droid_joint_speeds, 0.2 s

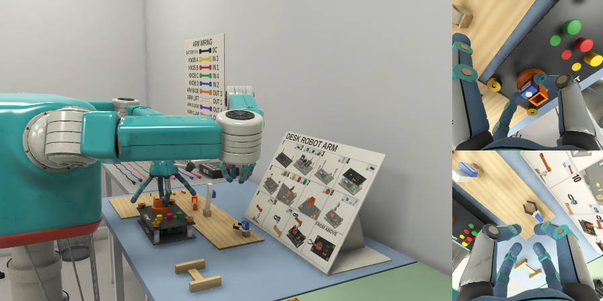R joints 80 47 -58 92 -91 99 -21, 500 -173 160, 0 5 -100, -15 -99 -5, 29, tips 0 -21 123, 21 0 123, 0 21 123, -21 0 123. L joints 87 25 -77 104 -94 88 -5, 365 10 75, 0 2 -100, -19 -98 -2, 29, tips 0 21 123, 90 0 113, 0 -21 123, -90 0 113. Torso joints 379. Base. Camera -148 -1095 450, 54 82 -19, 83 -55 -1

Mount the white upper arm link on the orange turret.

[0.00, 0.00, 0.00, 0.00, 0.00, 0.00, 0.00, 0.77, 0.000, 0.000, 0.000, 0.000, 0.000, 0.000, 0.000, 0.000, 0.000, 0.000, 0.000, 0.000, 0.01, 0.00, 0.01, 0.00, 0.02, 0.01, 0.00, 0.77, 0.000, 0.000, 0.000, 0.018, 0.000, -0.016, 0.000, 0.000, 0.000, -0.009, 0.000, -0.009, 0.000, 0.000, 0.000, 0.00]
